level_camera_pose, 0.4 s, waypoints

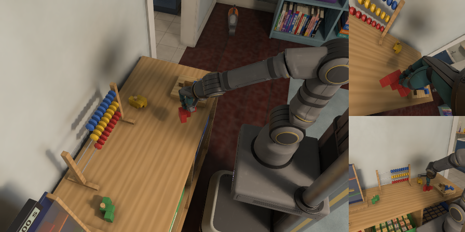R 45 756 628, 1 100 -1, -61 1 80, 2, tips 13 30 105, 20 40 105, 5 48 106. Base. Camera 897, 0 79 61, 100 0 0
R511689407501600499439501580002t500500500i500500500m500500500 B500500500

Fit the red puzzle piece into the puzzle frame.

R517688423500600500408500539000t499506498i500499500m500494497 B500501500
